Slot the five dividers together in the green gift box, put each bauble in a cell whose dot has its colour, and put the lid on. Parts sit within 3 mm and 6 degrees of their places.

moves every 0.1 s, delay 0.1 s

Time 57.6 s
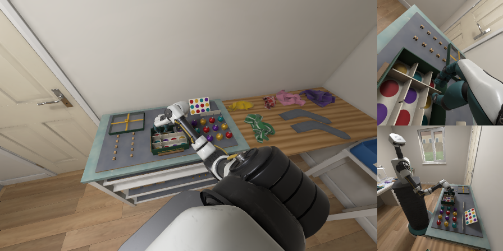C549 R459651376490598515401490500018t515530624i524563625m507564625r490541563l479539558e530621306 E458549

R508498523498521502500r500500502
R509499524499521501500r500499501
R509498524499520501500r500499501
R509498523499520501500
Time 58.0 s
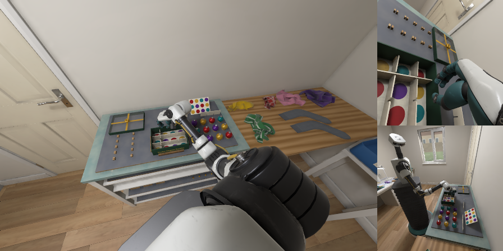C549 R463650385492599515404488527018t515530624i524563625m507564625r490540566l479539559e531620307 E458549

R509498522499521501500
R509498523498521501500
R509498523498521501500
R509498523499520501500
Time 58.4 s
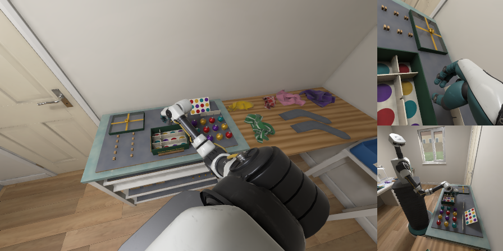C549 R467650395494599514416488552018t515530624i524563625m507564625r490540566l479539559e529620308 E458549

R509499522499520501500
R509498523499521501500
R509497523498521501500
R509498523498521501500
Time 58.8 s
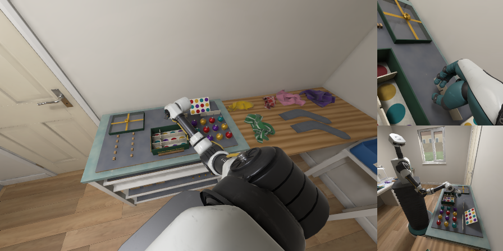C549 R470650404496599513433488573018t515530624i524563625m507564625r490540566l479539559e526618310 E458549

R509498523499520501500
R509498523499521501500
R509498523499521501500
R508497522498521501500
